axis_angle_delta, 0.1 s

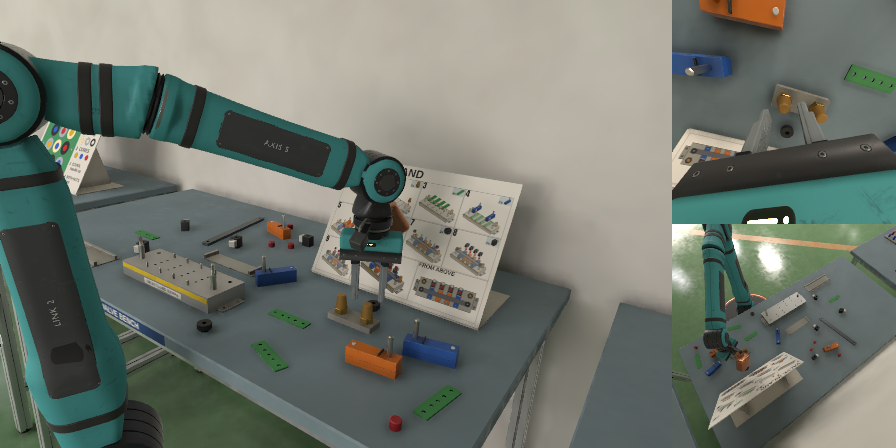R 382 -316 73, 0 0 -100, -29 96 0, 38. Camera -385 -568 469, 88 37 -31, 40 -92 4

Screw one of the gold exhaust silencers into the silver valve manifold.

position: 0.0 0.0 -0.6
